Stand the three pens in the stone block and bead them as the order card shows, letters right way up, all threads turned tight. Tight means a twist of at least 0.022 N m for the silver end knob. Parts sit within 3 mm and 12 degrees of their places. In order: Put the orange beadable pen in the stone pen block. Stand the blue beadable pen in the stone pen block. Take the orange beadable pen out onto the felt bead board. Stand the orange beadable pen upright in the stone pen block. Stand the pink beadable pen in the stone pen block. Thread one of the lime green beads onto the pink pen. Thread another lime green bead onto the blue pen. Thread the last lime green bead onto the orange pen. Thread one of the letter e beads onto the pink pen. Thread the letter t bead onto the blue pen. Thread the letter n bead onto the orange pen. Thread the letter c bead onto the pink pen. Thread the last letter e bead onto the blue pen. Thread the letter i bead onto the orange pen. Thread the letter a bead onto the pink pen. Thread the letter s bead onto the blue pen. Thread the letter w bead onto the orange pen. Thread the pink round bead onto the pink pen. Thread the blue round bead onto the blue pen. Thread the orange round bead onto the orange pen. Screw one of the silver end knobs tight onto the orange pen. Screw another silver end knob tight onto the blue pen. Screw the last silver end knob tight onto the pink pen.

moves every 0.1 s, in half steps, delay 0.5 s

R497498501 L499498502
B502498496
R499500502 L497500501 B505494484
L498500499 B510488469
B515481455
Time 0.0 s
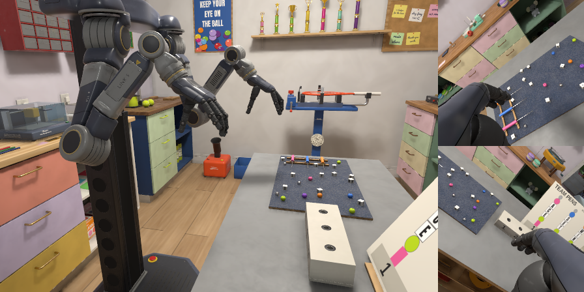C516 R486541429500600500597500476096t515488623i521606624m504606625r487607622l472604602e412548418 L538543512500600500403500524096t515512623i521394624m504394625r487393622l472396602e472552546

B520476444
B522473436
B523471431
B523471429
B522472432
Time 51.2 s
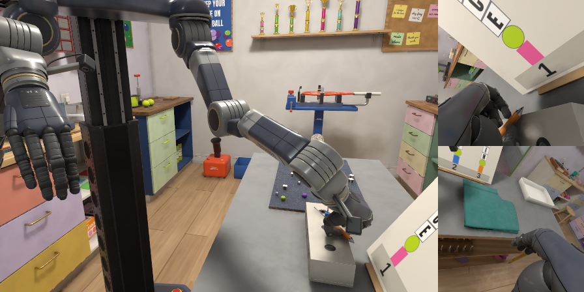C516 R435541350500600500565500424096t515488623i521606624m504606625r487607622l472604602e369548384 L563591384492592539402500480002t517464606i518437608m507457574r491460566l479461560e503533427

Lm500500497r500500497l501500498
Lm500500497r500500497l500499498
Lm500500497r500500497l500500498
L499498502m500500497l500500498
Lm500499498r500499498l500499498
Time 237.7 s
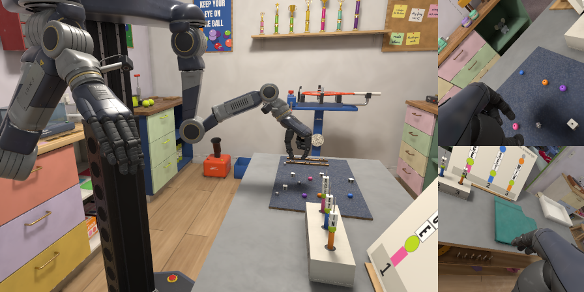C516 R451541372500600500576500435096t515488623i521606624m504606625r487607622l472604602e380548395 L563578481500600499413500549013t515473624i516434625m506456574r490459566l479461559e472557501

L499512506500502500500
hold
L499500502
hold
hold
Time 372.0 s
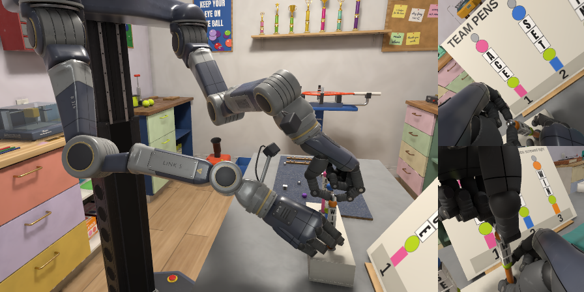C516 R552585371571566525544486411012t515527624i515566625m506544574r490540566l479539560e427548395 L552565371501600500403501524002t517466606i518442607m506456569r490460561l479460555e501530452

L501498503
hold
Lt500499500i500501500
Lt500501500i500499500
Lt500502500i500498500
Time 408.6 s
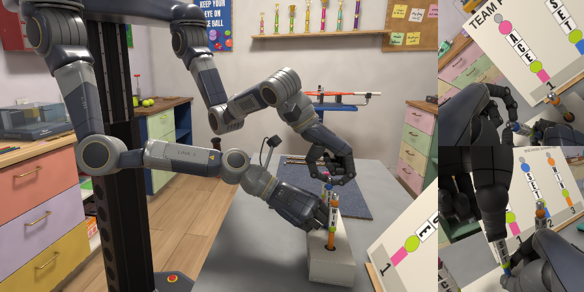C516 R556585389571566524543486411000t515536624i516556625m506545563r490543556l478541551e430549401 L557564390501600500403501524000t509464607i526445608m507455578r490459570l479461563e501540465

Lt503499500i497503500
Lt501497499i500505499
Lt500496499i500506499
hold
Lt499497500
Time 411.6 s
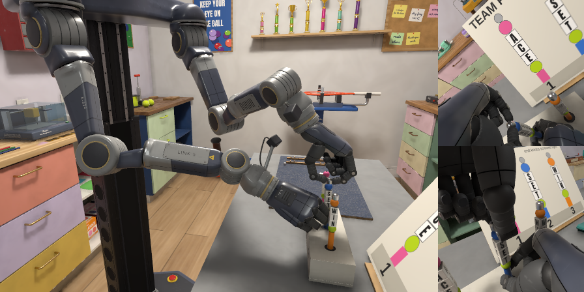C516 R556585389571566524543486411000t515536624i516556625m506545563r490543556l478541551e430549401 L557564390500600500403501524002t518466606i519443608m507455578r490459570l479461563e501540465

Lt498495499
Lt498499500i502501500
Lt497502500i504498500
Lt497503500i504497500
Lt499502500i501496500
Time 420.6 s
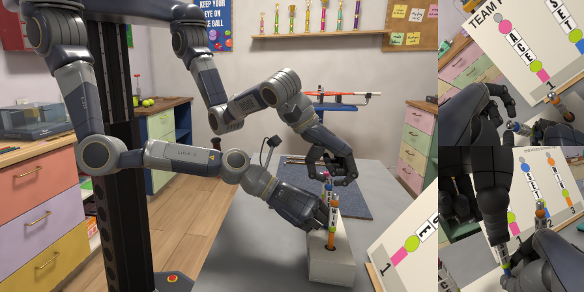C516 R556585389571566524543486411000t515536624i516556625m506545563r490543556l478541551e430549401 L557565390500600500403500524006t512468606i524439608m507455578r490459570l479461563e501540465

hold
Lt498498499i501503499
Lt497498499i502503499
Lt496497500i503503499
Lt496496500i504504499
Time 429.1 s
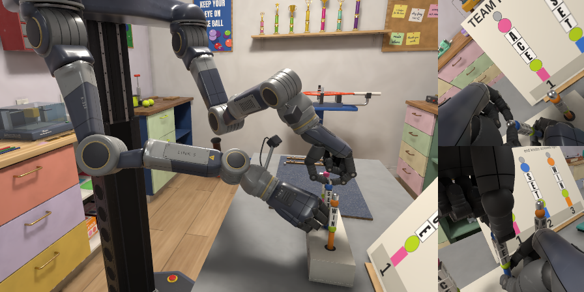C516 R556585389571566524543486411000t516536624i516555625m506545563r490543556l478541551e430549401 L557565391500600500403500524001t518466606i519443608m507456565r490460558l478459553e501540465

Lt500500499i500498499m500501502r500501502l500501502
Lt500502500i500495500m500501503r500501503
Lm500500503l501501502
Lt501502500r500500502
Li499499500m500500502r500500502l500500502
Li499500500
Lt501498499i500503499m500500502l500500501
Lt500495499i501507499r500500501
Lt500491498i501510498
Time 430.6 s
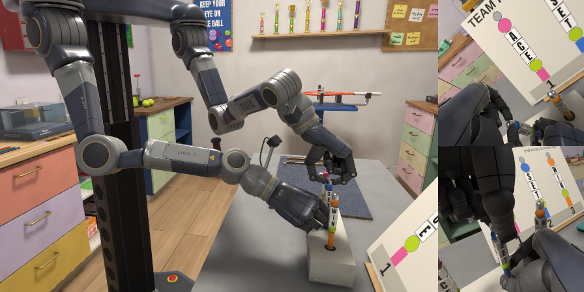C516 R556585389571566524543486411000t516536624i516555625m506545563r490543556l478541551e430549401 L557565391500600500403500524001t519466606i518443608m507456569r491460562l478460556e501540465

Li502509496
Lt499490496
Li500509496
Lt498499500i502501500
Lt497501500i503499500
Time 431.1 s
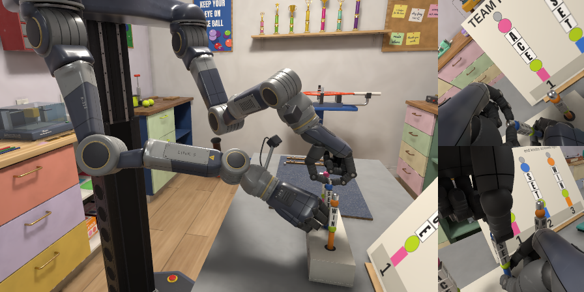C516 R556585389571566524543486411000t516536624i516555625m506545563r490543556l478541551e430549401 L557565391500600500403500524000t516465606i520443608m507456570r491460563l478460557e501540465

Lt496502500i503497500
Lt498502499i501497499
Lt503502500i497496500
Lt508503500i493496500
Lt510502500i492497500
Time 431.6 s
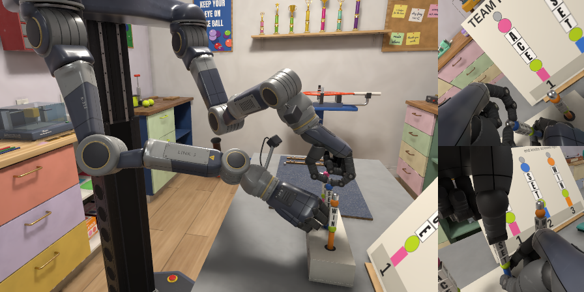C516 R557585389571566524543486411000t516536624i516555625m506545563r490543556l478541551e430549401 L557565391500600500403500524000t511463606i525446608m507456570r491460563l478460557e501540465

Li494499500
Lt504497499i498504499
Lt501493498i500509498
Lt500490497i501510497
Lt498492497
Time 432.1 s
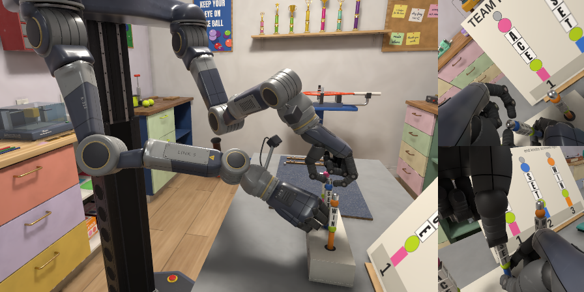C516 R556585389571566524543486411000t516536624i516555625m506545563r490543556l478541551e430549401 L557565391500600501403500524003t512466606i524440608m507456570r491460563l478460557e501540465

Li502508496
Lt498492497
hold
Lt498491496i502508496
Li502509496
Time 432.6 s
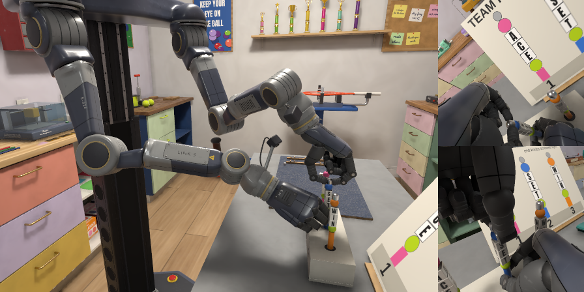C516 R556585389571566524543486411000t516536624i516555625m506545563r490543556l478541551e430549401 L557565391500600500403500524001t519465606i518443608m507456570r491460563l478460557e501540465

Lt499490496
Lt500490497
Li499508496
L498498504t496500500i503500500
Lt495503500i505497500
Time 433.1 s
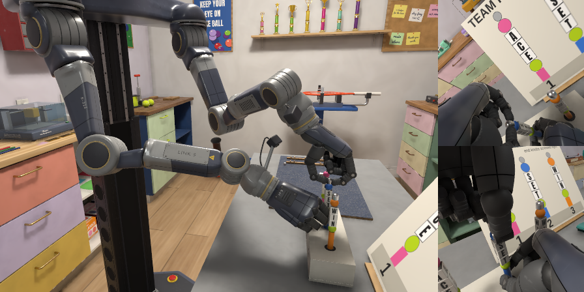C516 R556585389571566524543486411000t516535624i516555625m506545563r490543556l478541551e430549401 L557565391500600500403500524000t515465606i520443608m507456570r491460563l478460557e501540465

Li504496500
Lt501503500i500495500
Lt506503500i494495500
Lt509503500i491496500
Lt508501500i492499500
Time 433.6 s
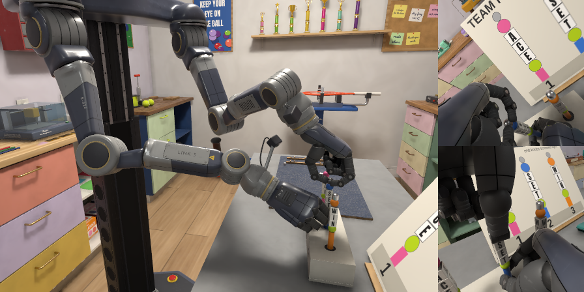C516 R557585389571566524543486411000t516535624i516555625m506545563r490543556l478541551e430549401 L557565390500600500403500524000t512462606i525446608m507456570r491460563l478460557e501540465

Lt505498499i496503499
Lt502494498i500508498
Lt501491497i502510497
Lt499492497i502509497
hold
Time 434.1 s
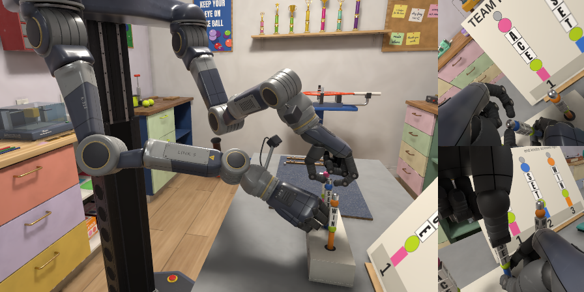C516 R556585389571566524543486411000t516535624i516555625m506545563r490543556l478541551e430549401 L557565391500600501403500524005t514467606i522439608m507456570r491460563l478460557e501541465

hold
Lt499492496
Lt498492496i501508496
hold
Lt499491497i502509496
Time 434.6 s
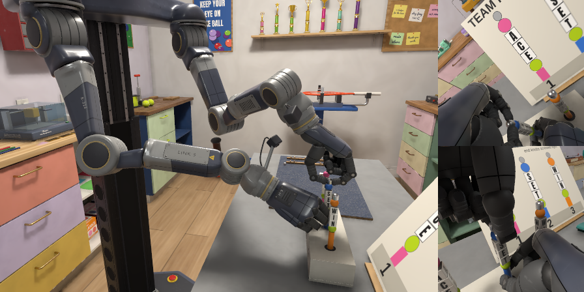C516 R556585389571566524543486411000t516535624i516555625m506545563r490543556l478541551e430549401 L557565391500600500403500524001t519465606i519443608m507456570r491460563l478460557e501541465

Lt499491497
hold
Lt498500500i501500500
Lt498502499i502497499
Lt498502499i502496499
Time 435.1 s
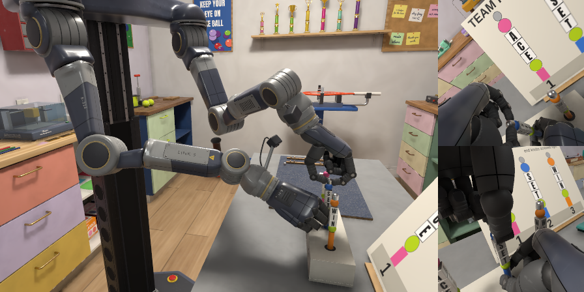C516 R556585389571566524543486411000t516535624i516555625m506545563r490543556l478541551e430549401 L557565391500600500403500524000t516465606i520443608m507456570r491460563l478460557e501541465

Lt500502500i500496500
Lt503501500i497497501
Lt506501500i494498500
Lt506501500i494499500
Lt504499499i496501499
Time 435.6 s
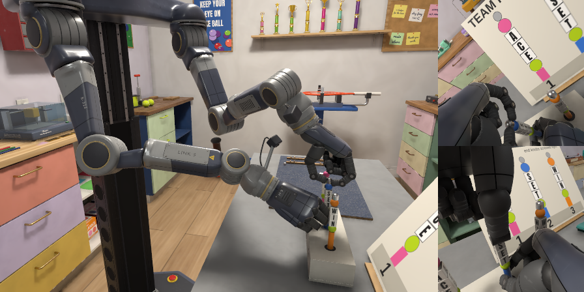C516 R556585389571566524543486411000t516535624i516555625m506545563r490543556l478541551e430549401 L557565391500600500403500524001t513465606i524443608m507456570r491460563l478460557e501541465

Lt502496499i499506499
Lt501492498i501510498
Lt501491497i502510497
Lt499492497
hold
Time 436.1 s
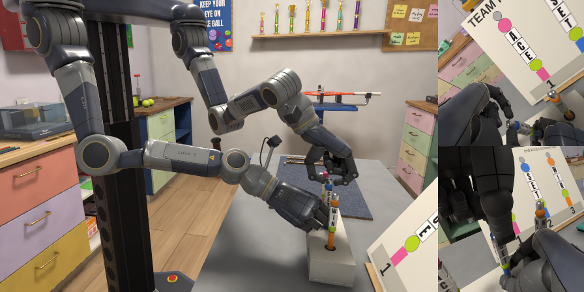C516 R556585389571566524543486411000t516535624i516555625m506545563r490543556l478541551e430549401 L557565391500600501403500524005t517468606i520439608m507456570r491460563l478460557e501541465

hold
Lt499493497
hold
hold
hold
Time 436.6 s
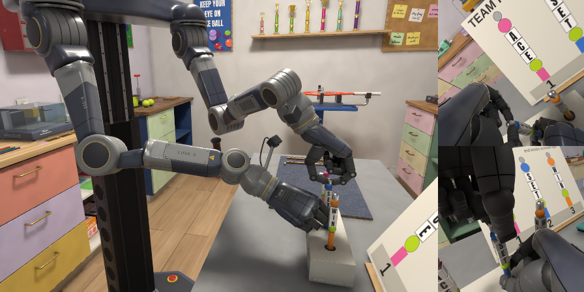C516 R556585389571566524543486411000t516535624i516555625m506545563r490543556l478541551e430549401 L557565391500600500403500524000t519465606i519443608m507456570r491460563l478460557e501541465

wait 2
Lt500501499i501498499
Lt499503499i501496499
hold
Lt500501500i499497500
Lt502501500
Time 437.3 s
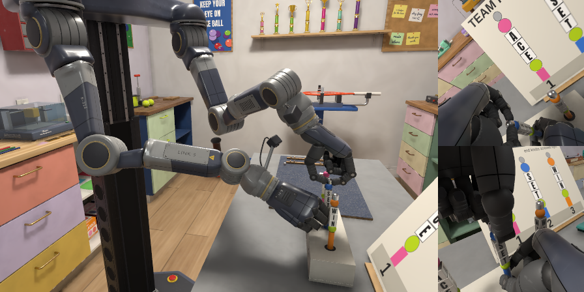C516 R556585389571566524543486411000t516535624i516555625m506545563r490543556l478541551e430549401 L557565391500600500403500524000t517465606i519443608m507456570r491460563l478460557e501541465

Li498499500
Lt502500500i499501500
Lt501497499i500504499
Lt500493498i501509498
Lt500491498i501510498
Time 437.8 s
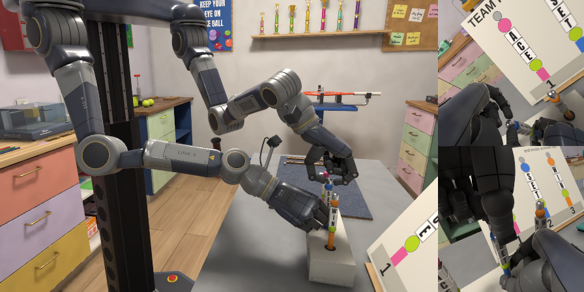C516 R556585389571566524543486411000t516535624i516555625m506545563r490543556l478541551e430549401 L557565391500600501403500524005t517468605i520438607m507456570r491460563l478460557e501541465

Lt498492498i501509497
hold
hold
hold
hold
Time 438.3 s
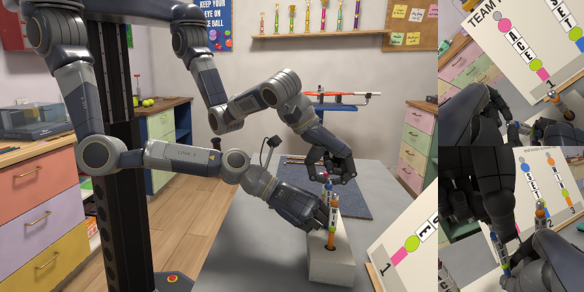C516 R556585389571566524543486411000t516535624i516555625m506545563r490543556l478541551e430549401 L557565391500600500403500524002t519466605i518442607m507456570r491460563l478460557e501541465

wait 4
Lt501494497i501507497
Lt501498498i501501498
Lt501502499i501496499
Lt500503500i500496500
hold
hold
hold
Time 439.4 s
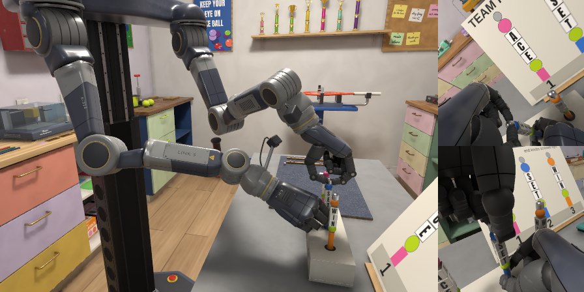C516 R556585389571566524543486411000t516535624i516555625m506545563r490543556l478541551e430549401 L557565391500600500403500524001t518465606i518443608m507456570r491460563l478460557e501540465

hold
Li500499500m500500501
Lt499501501i499498500m499500504r500500502l501501502
Ll501501503
Rt499511497i502487495 Lr499500502
Rt500503499i501496499 Lm500500501
Rt500499500i500501500
Rt500498500i500502500
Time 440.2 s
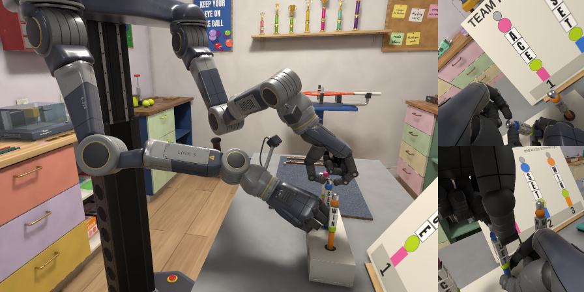C516 R556585389571566524543486411000t516535624i516555625m506545563r490543556l478541551e430549401 L557565391500600501403500524006t518468606i518438608m507456571r491460563l478460557e501541465

Rt500497500i500503500
Rt500496500i499504500m500500501
Rt500495500i499508500m500501504r500499502l501498503
Rm500499507r500498506l500498505
Rt499497500m500499504r500499504
Rm500498505r500497504
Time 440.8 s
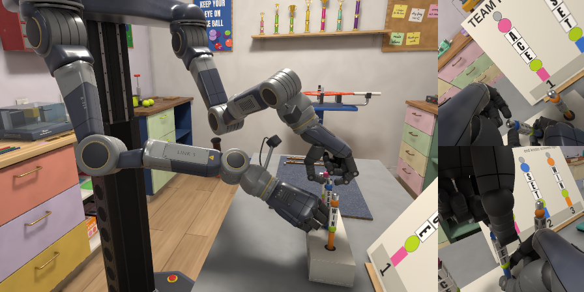C516 R556585389571566524543486411003t516533624i516558626m506545563r490543556l478541551e430549401 L557565391500600500403500524008t517469607i518436608m506456574r490460566l479461560e501541465

Rm500499504r500498504l501500502
Rm500499504
Rm500500502l500500502
Rm500501502r500501501l500500502
Rr500501501
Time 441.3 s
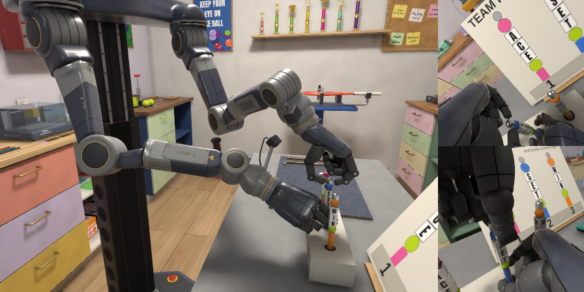C516 R556585389571566524543486411013t515528624i515566626m507544569r490541561l478539556e430549401 L557565391500600501403500524008t517469607i518436608m506456574r490460566l479461560e501540465

Rr500501501 Lt500503500i500498500
L499498502498500499500
L501498503
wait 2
Lt500495500i500505500
hold
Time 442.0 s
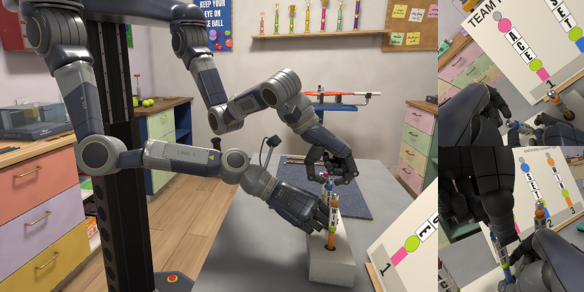C516 R556585389571566524543486411013t515527624i515567626m507544574r490540565l479539559e430549401 L557565391500600500403500524009t517470607i518436608m506456574r490460566l479461560e501540465

Li501506500
Lt500498500i501506500
Li501506500
Lt500500499i500501499
Lt500500498i500502498m500500499l500500499
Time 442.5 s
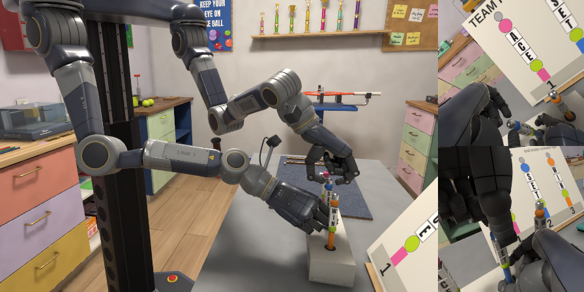C516 R556585389571566524543486411013t515527624i515567626m507544574r490540566l479539559e430549401 L557565391500600500403500524008t517470607i518437608m506456574r490460566l479461560e501541466

Lt500498498m500500497r500500497l500500497
Lt501497499i501504499
Lm500500497r500500497l501500497
Lm500500497r500500497
Lm500500497l500499498
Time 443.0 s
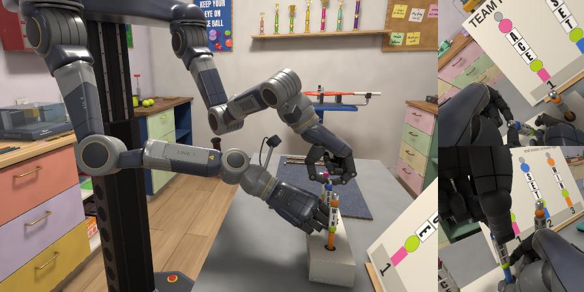C516 R556585389571566524543486411013t515527624i515567626m507544574r490540566l479539559e430549401 L557565391500600500403500524003t517468607i519442608m506456574r490460566l479461560e501541466

Lm500500497r500499498l500499498
hold
L498498499
L499498497
hold
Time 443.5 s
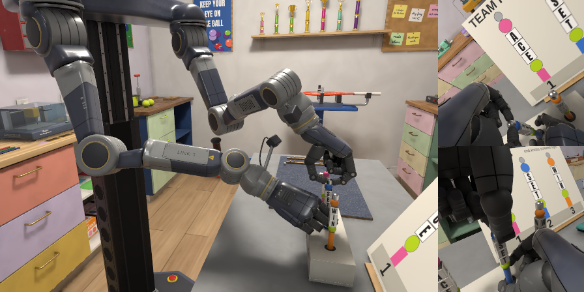C516 R556585389571566524543486411013t515527624i515567626m507544574r490540566l479539559e430549401 L557565391500600500403500524002t518467606i519443608m506456569r490460561l479460555e501541466

hold
hold
Lr500499499
Lt500499500i500501500r500499500
Lt500501500i500499500r500501500
Lt500503500i500498500r500501500
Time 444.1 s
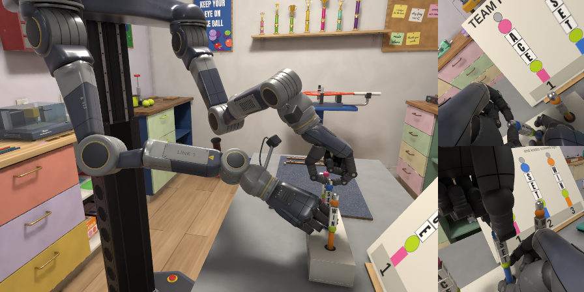C516 R556585389571566524543486411013t515527624i515567626m507544574r490540566l479539559e430549401 L557565390500600500403500524002t518466606i519443608m506456567r490459560l479459554e501540465

Lt500504500i500497499
Lt500505500i500495499r500500501
Li499493500m500500503r500500502l500501502
Lt500501500i499495500m500500505l500501504
Lm500500505r500500502l500501504
Lt499499500m500500504r500500502
Li499500500r500500502l501500502
Lr500500502
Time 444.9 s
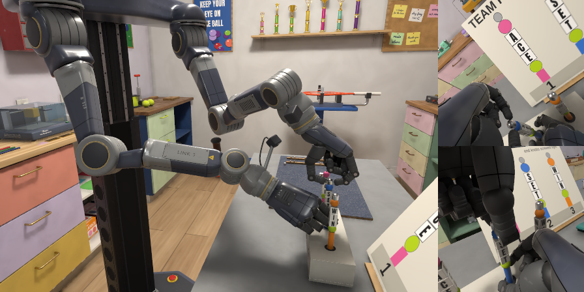C516 R556585389571566524543486411013t515527624i515567626m507544574r490540566l479539559e430549401 L557565390500600500403500524010t518472607i519438608m506456567r490460560l479460554e501540465

Lr500500502
R497498501 L497496501t500501500i500499500r500500502
R489496499 L497482501
R478494495 L499466506
R464492490 L499452524
R455490495 L500450547
R459486517 L502466578500498500500e505520539
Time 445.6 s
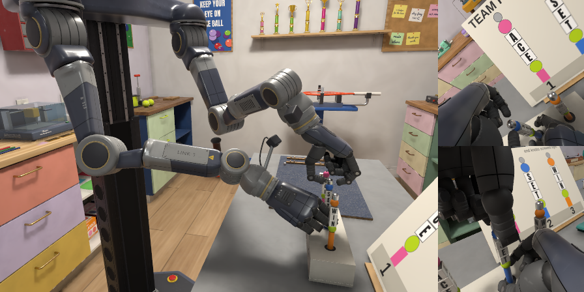C516 R556585389571566524543486411013t515527624i515567626m507544574r490540566l479539559e430549401 L557565390500600500403500524011t517472607i517434608m506457574r490460564l479461559e501540465

R472484540 L505486602
R491486552e494504508 L505500611500498500500
R504490552 L505508611502496501500
R511494544 L503516610502496501500
R508496536 L504520608
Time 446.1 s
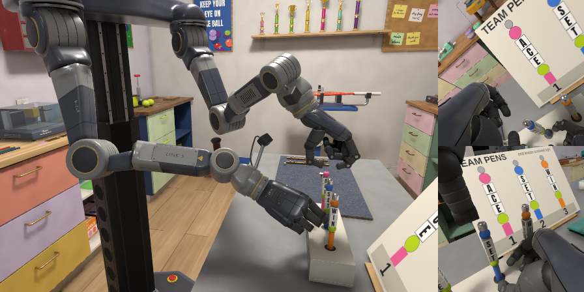C516 R549583387571566524543486411013t515527624i515567626m507544574r490540566l479539559e423552402 L557556395501600500403501524013t517473607i517433608m506456574r490460566l479461559e502541466

R503496524 L504520608500498500500
R502496514 L502522607502496501500
R501498507 L502526605
R498498504 L503530603500498500500
L504532604500498500500
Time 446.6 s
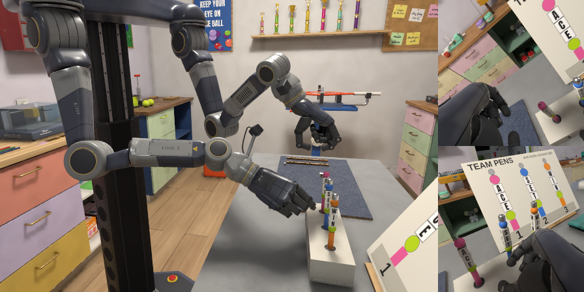C516 R547580399571566524543486411013t515527624i515567626m507544574r490540566l479539559e421553405 L559556424501600499402501521013t517473607i517433608m506456574r490460566l479461559e496550483

L503532606500496500500
L503534603
L503534603501498498500
L503536603503496499500
L503536603
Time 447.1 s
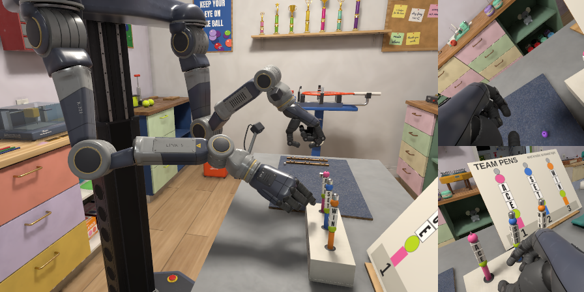C516 R548580403571566524543486411013t515527624i515567626m507544574r490540566l479539559e422553406 L560563454500600499402500519013t517473607i517433608m506456574r490460566l479461559e482556497

L503536603500498500500
L503536603500496500500
L503536603
L503538598
L503544585500498500500
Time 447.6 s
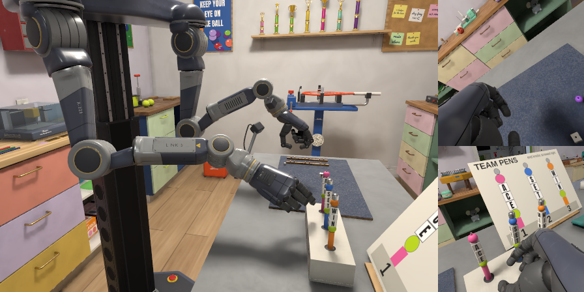C516 R548580403571566524543486411013t515527624i515567626m507544574r490540566l479539559e422553406 L561573482500600500401500516013t517473607i517433608m506456574r490460566l479461559e469557503

L501550571501496498500
L500550552
L498544535
L499530520
L497520510500498500500
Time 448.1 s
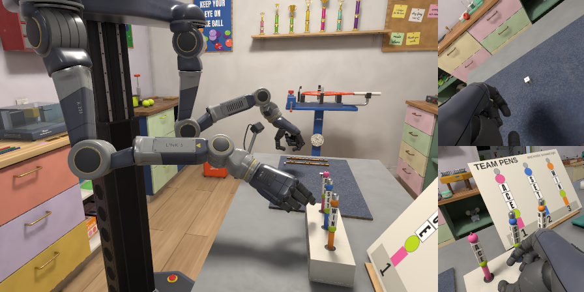C516 R548580403571566524543486411013t515527624i515567626m507544574r490540566l479539559e422553406 L563583510500600499401500514013t517473607i517433608m506456574r490460566l479461559e466557501

L498510504
L497504501
hold
hold
hold
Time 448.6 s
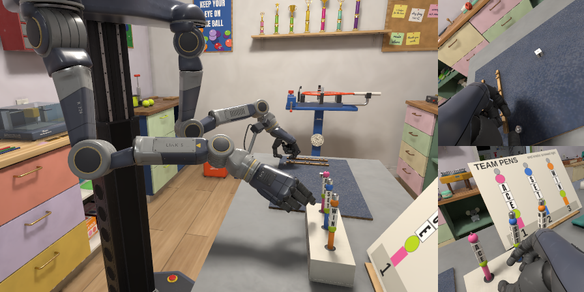C516 R548580403571566524543486411013t515527624i515567626m507544574r490540566l479539559e422553406 L563596523500600499401500513013t517473607i517433608m506456574r490460566l479461559e468557500

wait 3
L496498498
hold
hold
L497500501
L497506501
L498512504
